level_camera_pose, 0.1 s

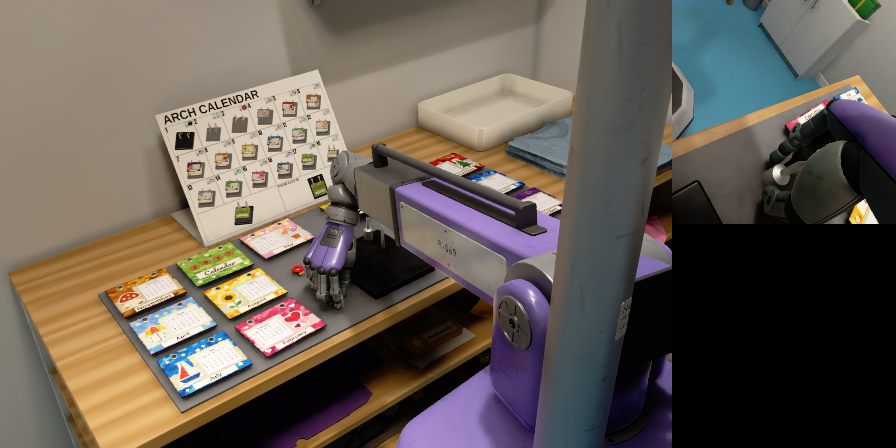R -43 757 1016, 1 100 0, -48 0 -88, 19, tips 15 31 122, 24 66 123, 6 64 123, -9 31 78, -18 32 70. Base. Camera 785, -3 51 86, 100 6 0
R489689504501600500452500412019t500500500i500500500m500500500r500500500l500500500 B500500500

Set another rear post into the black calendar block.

R489689504501600500452500412010t500505500i500496500m500494500r500500499
